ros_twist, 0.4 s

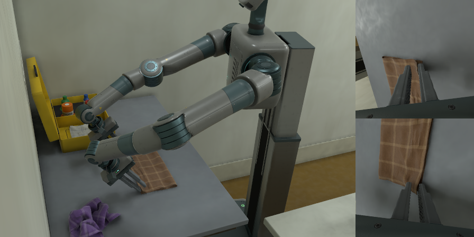R 605 -3 30, -56 -16 -81, 79 21 -58, 16. L 534 265 31, -61 -17 -78, 75 20 -63, 16. Base. Camera 572 1495 1045, -12 -86 -49, -99 12 4

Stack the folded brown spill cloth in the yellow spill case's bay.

right_twist: {linear: {x: 0.007, y: 0.000, z: 0.006}, angular: {x: 0.10, y: -0.32, z: 0.00}}
right_gripper: {position: 0.016}
left_twist: {linear: {x: 0.014, y: 0.003, z: 0.005}, angular: {x: 0.09, y: -0.32, z: 0.00}}
left_gripper: {position: 0.016}
cmd_vel: {linear: {x: 0.000, y: 0.000}, angular: {z: 0.000}}
